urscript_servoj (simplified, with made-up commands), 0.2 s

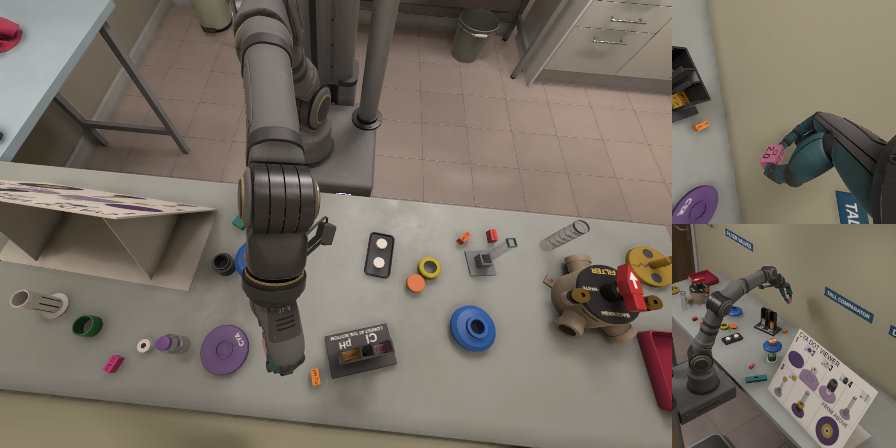R joints 23 17 38 79 -27 46 -12, 589 41 258, 19 -37 -91, 90 43 1, 14, tips 13 20 104, 13 56 105, 6 38 52. Torso joints 499. Base. Camera 596 114 680, -42 -2 -91, -10 99 3
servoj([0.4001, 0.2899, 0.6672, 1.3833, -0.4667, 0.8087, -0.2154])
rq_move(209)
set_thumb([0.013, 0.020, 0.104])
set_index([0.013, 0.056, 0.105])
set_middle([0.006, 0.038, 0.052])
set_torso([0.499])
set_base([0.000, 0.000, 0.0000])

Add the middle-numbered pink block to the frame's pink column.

servoj([0.4652, 0.3117, 0.7631, 1.3831, -0.3341, 0.7732, -0.4658])
rq_move(254)
set_thumb([0.015, 0.034, 0.100])
set_index([0.015, 0.042, 0.101])
set_base([0.000, 0.000, 0.0001])
